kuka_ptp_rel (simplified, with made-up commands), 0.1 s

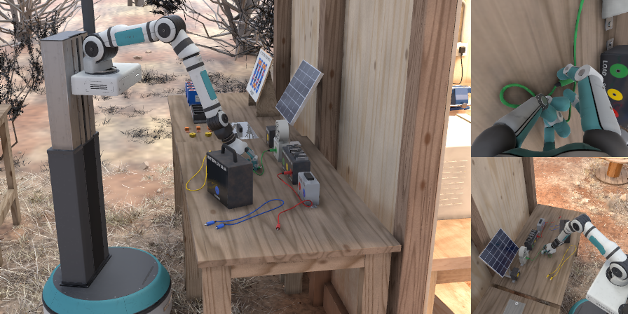R joints 15 69 87 94 17 -54, 703 -91 7, 46 18 -87, 60 -79 15, 46, tips 0 32 91, 33 -11 147, 20 28 147, -16 22 108, 18 6 106. Torso joints 872. Base. Camera 1046 -2422 897, -16 93 -33, 99 16 -1

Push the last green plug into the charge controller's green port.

GRIP(43.4)
